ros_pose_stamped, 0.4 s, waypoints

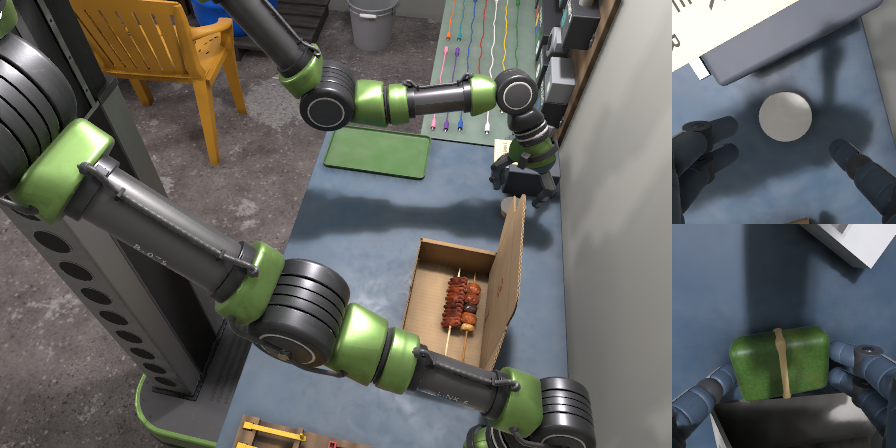R 663 -295 804, 16 -12 -98, 98 14 14, 67, tips 0 -43 145, 12 41 146, -12 42 147. L 680 274 857, -1 0 -100, 87 -50 0, 69, tips 0 44 145, 12 -43 146, -12 -42 146. Base. Camera 497 -505 1684, -17 59 -79, 97 23 -4
right_pose: {position: {x: 0.6635, y: -0.2946, z: 0.8044}, orientation: {x: 0.656, y: 0.748, z: 0.008, w: 0.101}}
right_gripper: {position: 0.0672}
right_thumb: {thumb_x: 0.0000, thumb_y: -0.0430, thumb_z: 0.1451}
right_index: {index_x: 0.0115, index_y: 0.0411, index_z: 0.1463}
right_middle: {middle_x: -0.0115, middle_y: 0.0415, middle_z: 0.1466}
left_pose: {position: {x: 0.6804, y: 0.2745, z: 0.8566}, orientation: {x: -0.865, y: -0.501, z: 0.002, w: 0.001}}
left_gripper: {position: 0.0692}
left_thumb: {thumb_x: 0.0000, thumb_y: 0.0439, thumb_z: 0.1454}
left_index: {index_x: 0.0115, index_y: -0.0427, index_z: 0.1464}
left_middle: {middle_x: -0.0115, middle_y: -0.0422, middle_z: 0.1462}
base: {forward: 0.0000, left: 0.0000, turn_left: 0.000}

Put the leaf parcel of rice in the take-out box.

right_pose: {position: {x: 0.6314, y: -0.2874, z: 0.8585}, orientation: {x: 0.656, y: 0.711, z: 0.116, w: 0.225}}
right_gripper: {position: 0.0524}
right_thumb: {thumb_x: 0.0000, thumb_y: -0.0342, thumb_z: 0.1445}
right_index: {index_x: 0.0115, index_y: 0.0345, index_z: 0.1458}
right_middle: {middle_x: -0.0115, middle_y: 0.0360, middle_z: 0.1457}
left_pose: {position: {x: 0.6802, y: 0.2744, z: 0.8568}, orientation: {x: -0.865, y: -0.501, z: 0.002, w: 0.001}}
left_gripper: {position: 0.0698}
left_thumb: {thumb_x: 0.0000, thumb_y: 0.0441, thumb_z: 0.1454}
left_index: {index_x: 0.0115, index_y: -0.0424, index_z: 0.1463}
left_middle: {middle_x: -0.0115, middle_y: -0.0421, middle_z: 0.1461}
